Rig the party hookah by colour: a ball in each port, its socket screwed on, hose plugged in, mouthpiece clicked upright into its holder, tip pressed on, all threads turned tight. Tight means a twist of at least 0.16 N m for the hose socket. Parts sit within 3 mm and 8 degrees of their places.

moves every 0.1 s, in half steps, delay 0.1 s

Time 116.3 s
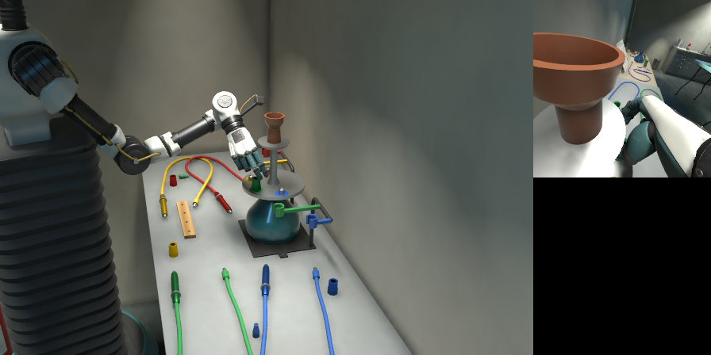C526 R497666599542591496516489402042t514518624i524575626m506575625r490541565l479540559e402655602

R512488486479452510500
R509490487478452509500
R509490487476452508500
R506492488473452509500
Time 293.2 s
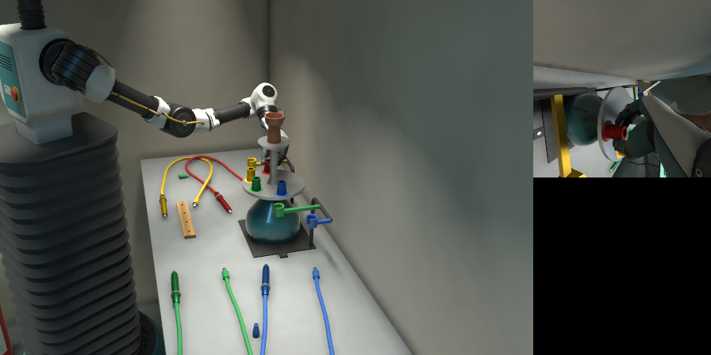C526 R503674631465584458577500437021t512527624i524563625m506563626r490542556l478541551e432638629

R490496502500428500500i500503500
R488496501500416500500t500499500
R488496501500406500500t501500500m500502500r500500503l501499503
R487498500500400500500r500499504l501499504
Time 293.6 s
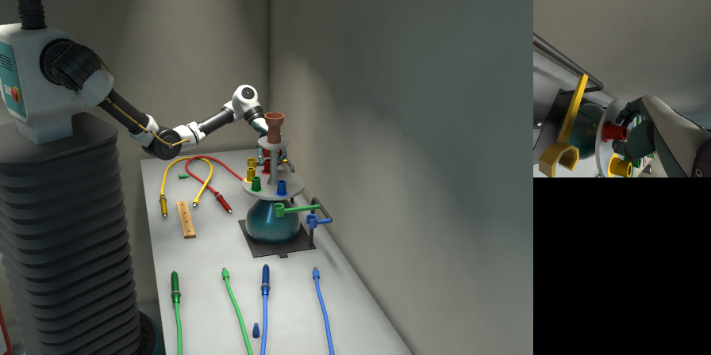C526 R503674631491584446599501485027t513524624i524567625m506566626r490542556l478541551e421653620

R488496498500398500500t502501500i500501500r500499503l501499503
R488494496501398498500r500499506l501499505
R489496494503398499500
R492496494502402501500
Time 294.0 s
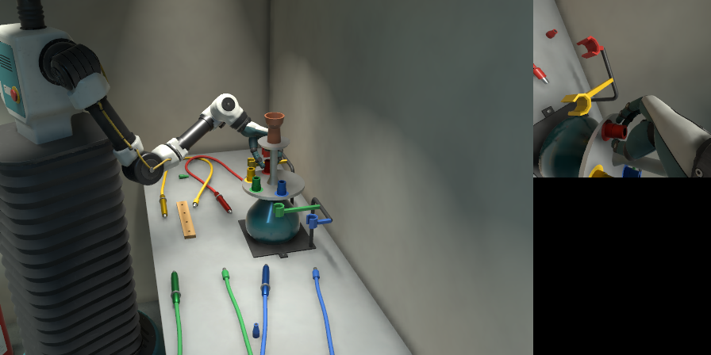C526 R502674631531584455583500556028t514525624i524568625m506568626r490541562l479539557e410664600

R492496494500410500500r500500502l500500502
R494496495500414500500r500500502
R494496495501422503500
R496494495503436504500
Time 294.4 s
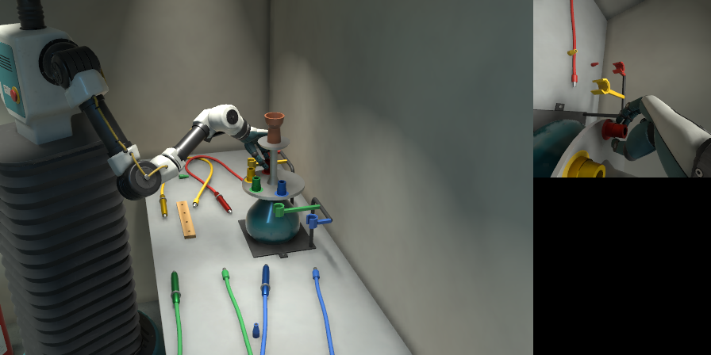C526 R502674631553583482532501595028t515525624i524568625m506568626r490541565l479539559e415659568

R499496497503464504500
R500496500502488501500
hold
hold
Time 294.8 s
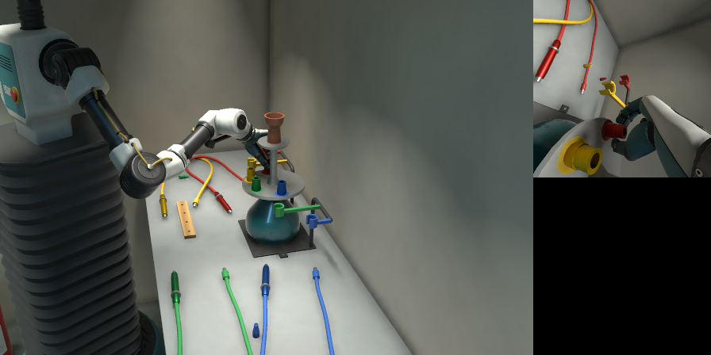C526 R501674631555584495509500600028t515525624i524568625m506568626r490541566l479539560e421647553

R502498501499504502500t500505500i500495500m500494500
R502498501499510502500
R499498502500518500500t500505500i500495500m500494500
R498498504500528500500t501500500i499500500
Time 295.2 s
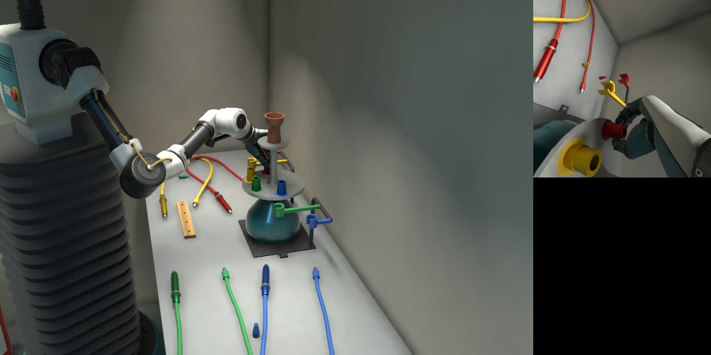C526 R502674631554584493514500599021t515529625i524565626m506564626r490541566l479539560e421648554

R502498505498550499500t501507498i499496499m500496498r500500499l500500499
R503500506498570499500t502516495i499492497m500492496r500500497l501500497
R504498509498584499500t502522493i499488496m499489495
R504498509498592499500t503520493r500500497
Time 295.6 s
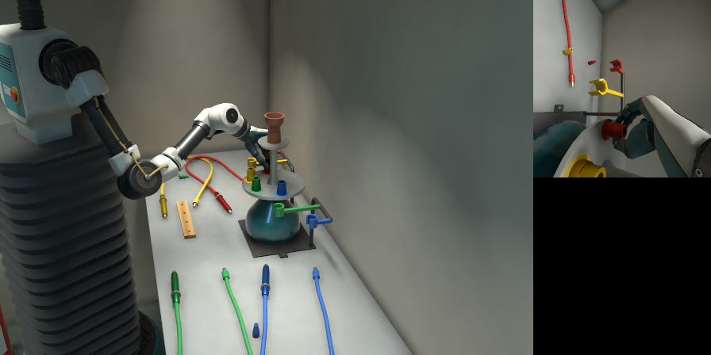C526 R502674631547584472551500586018t514530624i524564625m506562625r490541564l479539558e414660571

R504498509498596499500t503520493i498489497r500500497l501501497
R505498507498600499500t503521493m500492497
R508498506498602499500r500500497
R509498505498602499500r500500497l500500498
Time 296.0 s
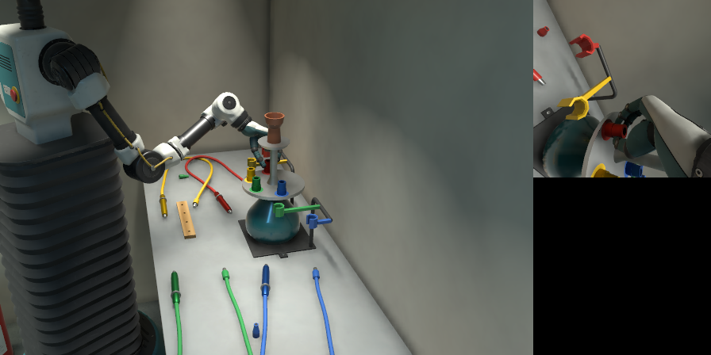C526 R502674631517584449595500533017t514530624i524563625m506561625r490541561l479540555e411663602

R511498501498602499500
R509498500498596499500t505521493r500501497l500500498
R510496498498590499500
R508496497500580500500
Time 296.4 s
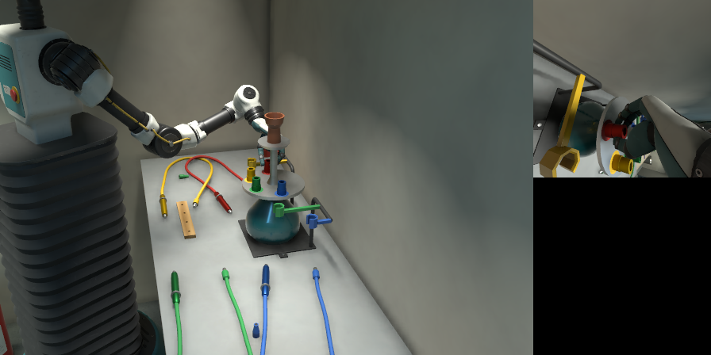C526 R503675631480584449593500463017t513530624i524563625m506561625r490541558l479540553e422651621

R506496497500570500500r499501499l500501499
R504496497500544500500
R503496499
Rr500501499l500501499
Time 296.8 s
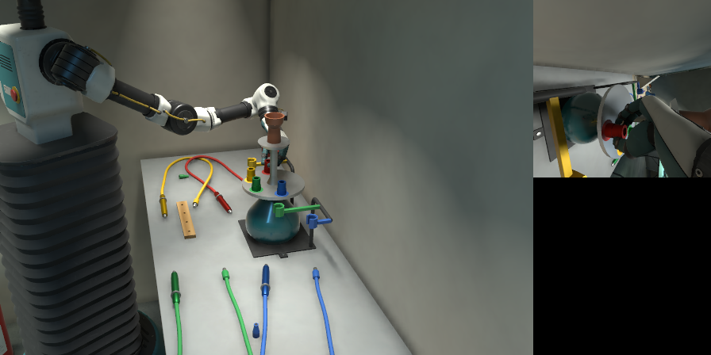C526 R503674631461584461571500429017t513530624i524563625m506561625r490542557l478541551e433636629

hold
Rt504518495i499492498m500494497
R502496501502498501500t502507498i499497499m500498499
R502496501502492501500t500499500i500501500m500501500r500499501l500499501
R501498503500480500500t500497500i500503500m500503500
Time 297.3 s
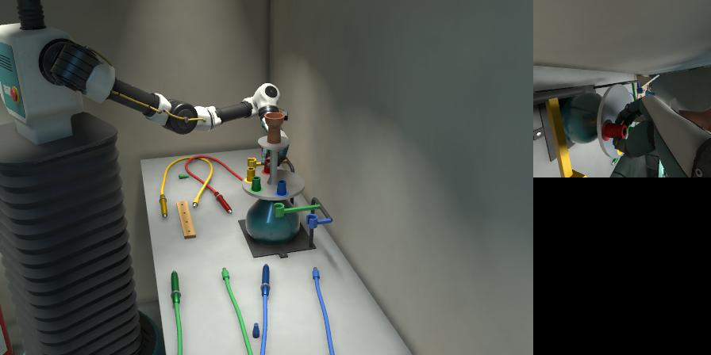C526 R503674631461584461571500429018t513529624i524563625m506561625r490543556l478542551e433635630

R498498504500466500500t500496500i500505500m500504500
R495498502502446501500i500504500
R491496500502430501500i500501500m500502500
R487496500500416500500t501500500m500503500r500499502l501499502
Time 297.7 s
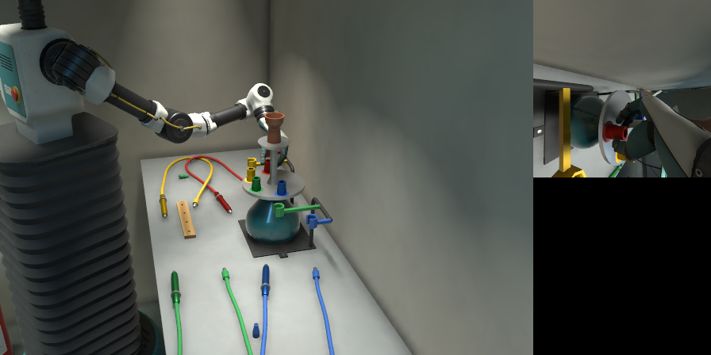C526 R504675632471584453586501448026t513525624i524567625m506565625r490541557l478541552e428644626

R487496500501408498500i500500501r500499506l501498503
R487496500501402498500t501501500i500501500l501499505
R488496498500398500500t501501500r500499504
R488496496500398500500r500500502l501500503
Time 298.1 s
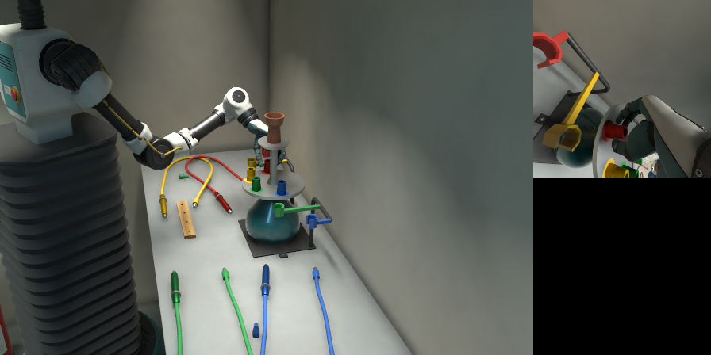C526 R503675631505584446599500511028t514525624i524567626m506568625r490540562l479539555e414660612

R491496495500398500500r500500502l500500502
R492496494501402498500r500500502l500500502
R492496494502406501500r500500502
R492496494502414501500r500500502l500500502
